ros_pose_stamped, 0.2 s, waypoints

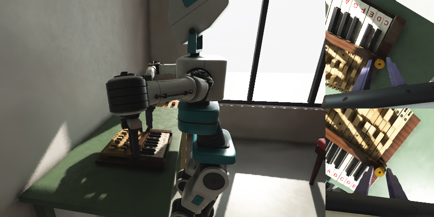R 315 -36 82, 0 0 -100, 49 -87 0, 37. L 308 238 81, 0 0 -100, -59 81 -1, 37. Base. Camera 47 871 525, 19 -92 -34, -98 -20 -1
right_pose: {position: {x: 0.3146, y: -0.0355, z: 0.0820}, orientation: {x: 0.967, y: 0.254, z: -0.002, w: 0.001}}
right_gripper: {position: 0.0368}
left_pose: {position: {x: 0.3077, y: 0.2376, z: 0.0813}, orientation: {x: -0.312, y: 0.950, z: -0.003, w: 0.001}}
left_gripper: {position: 0.0375}
base: {forward: 0.0000, left: 0.0000, turn_left: 0.000}

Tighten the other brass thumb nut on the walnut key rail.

right_pose: {position: {x: 0.3148, y: -0.0357, z: 0.0821}, orientation: {x: 0.882, y: 0.471, z: -0.002, w: 0.001}}
left_pose: {position: {x: 0.3076, y: 0.2374, z: 0.0813}, orientation: {x: -0.523, y: 0.852, z: -0.002, w: 0.001}}
base: {forward: -0.0001, left: 0.0000, turn_left: 0.000}
